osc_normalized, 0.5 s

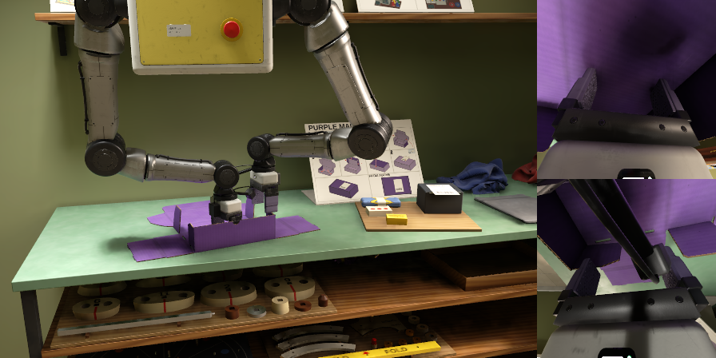R 262 -133 82, -1 -1 -100, 93 37 -1, 93. L 206 -21 16, 0 0 -100, -83 -56 0, 84. Base. Camera -1208 -107 534, 97 -3 -25, -3 -100 -1

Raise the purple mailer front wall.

[0.000, 0.000, 0.000, 0.000, 0.000, 0.000, -0.99, -0.236, -0.133, 0.469, -0.003, -0.003, -0.238, -0.23, 0.000, 0.000, 0.000]
